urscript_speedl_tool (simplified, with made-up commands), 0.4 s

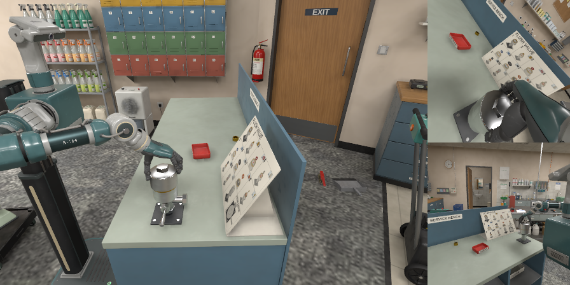R -177 460 671, 0 100 0, 85 0 53, 86, tips 13 -3 124, 21 98 125, 4 98 125, -13 92 121, -27 90 109. Base. Camera 648, 0 46 89, 100 1 0

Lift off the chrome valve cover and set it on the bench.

speedl(in_tool([0.001, -0.002, -0.083, 0.00, 0.00, 0.00]), a=5)
rq_move(65)
set_thumb([0.003, -0.001, 0.000])
set_index([0.000, 0.000, 0.000])
set_middle([0.000, 0.000, 0.000])
set_ring([0.000, 0.000, 0.000])
set_little([0.000, 0.000, 0.000])
set_base([0.000, 0.000, 0.000])
